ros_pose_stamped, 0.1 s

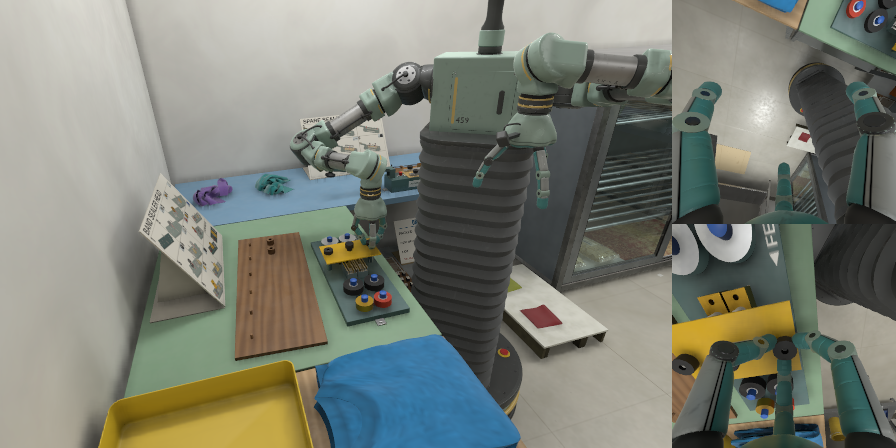R 308 -248 85, 0 0 -100, 4 100 0, 20, tips 0 -18 146, 17 9 146, -15 9 146. L 435 122 361, 0 0 -100, 0 -100 0, 142, tips 0 82 147, 71 -41 147, -71 -41 147. Base. Camera 1268 94 674, -80 -38 -46, -41 91 -4
right_pose: {position: {x: 0.3085, y: -0.2477, z: 0.0853}, orientation: {x: 0.018, y: 1.000, z: 0.000, w: 0.001}}
right_gripper: {position: 0.0204}
right_thumb: {thumb_x: 0.0000, thumb_y: -0.0180, thumb_z: 0.1458}
right_index: {index_x: 0.0172, index_y: 0.0090, index_z: 0.1460}
right_middle: {middle_x: -0.0146, middle_y: 0.0090, middle_z: 0.1457}
left_pose: {position: {x: 0.4352, y: 0.1223, z: 0.3611}, orientation: {x: -1.000, y: -0.001, z: 0.001, w: 0.001}}
left_gripper: {position: 0.1421}
left_thumb: {thumb_x: 0.0000, thumb_y: 0.0820, thumb_z: 0.1466}
left_index: {index_x: 0.0711, index_y: -0.0410, index_z: 0.1465}
left_middle: {middle_x: -0.0711, middle_y: -0.0410, middle_z: 0.1465}
base: {forward: 0.0000, left: 0.0000, turn_left: 0.000}

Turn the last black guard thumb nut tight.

right_pose: {position: {x: 0.3073, y: -0.2479, z: 0.0856}, orientation: {x: 0.007, y: 1.000, z: 0.000, w: 0.000}}
right_gripper: {position: 0.0069}
right_thumb: {thumb_x: 0.0000, thumb_y: -0.0165, thumb_z: 0.1453}
right_index: {index_x: 0.0147, index_y: 0.0075, index_z: 0.1450}
right_middle: {middle_x: -0.0127, middle_y: 0.0075, middle_z: 0.1447}
left_pose: {position: {x: 0.4350, y: 0.1221, z: 0.3611}, orientation: {x: -1.000, y: -0.001, z: 0.001, w: 0.001}}
base: {forward: -0.0001, left: 0.0000, turn_left: 0.000}
